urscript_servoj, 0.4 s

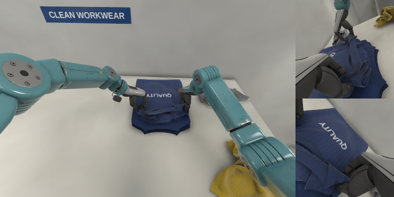R joints 58 11 -27 68 23 -86 16, 634 -176 876, -20 0 -98, 98 8 -20, 5, tips 14 38 123, 21 57 124, 4 58 124. L joints 104 5 -143 49 2 36 120, 620 36 878, -13 -12 -98, -54 84 -3, 3, tips 15 -39 122, 21 -58 124, 4 -57 123. Torso joints 288. Base. Head 0 41. Camera 160 0 1351, 75 0 -66, 0 -100 0
servoj([1.0147, 0.1915, -0.4710, 1.1920, 0.3969, -1.4959, 0.2813]) # right
rq_move(243) # right
set_thumb([0.014, 0.038, 0.123]) # right
set_index([0.021, 0.057, 0.124]) # right
set_middle([0.004, 0.058, 0.124]) # right
servoj([1.8143, 0.0945, -2.4938, 0.8589, 0.0284, 0.6268, 2.0860]) # left
rq_move(247) # left
set_thumb([0.015, -0.039, 0.122]) # left
set_index([0.021, -0.058, 0.124]) # left
set_middle([0.004, -0.057, 0.123]) # left
set_torso([0.288])
set_base([0.000, 0.000, 0.0000])
set_head([0.0013, 0.7218])

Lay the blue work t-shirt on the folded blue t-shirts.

servoj([1.0307, 0.1787, -0.4715, 1.1351, 0.4117, -1.5148, 0.2679]) # right
rq_move(255) # right
set_thumb([0.017, 0.049, 0.119]) # right
set_index([0.021, 0.051, 0.121]) # right
set_middle([0.004, 0.055, 0.123]) # right
servoj([1.7595, 0.0823, -2.4524, 0.7689, -0.0300, 0.7163, 2.1165]) # left
rq_move(255) # left
set_thumb([0.016, -0.049, 0.119]) # left
set_index([0.021, -0.050, 0.122]) # left
set_middle([0.004, -0.055, 0.123]) # left
set_base([0.000, 0.000, 0.0003])
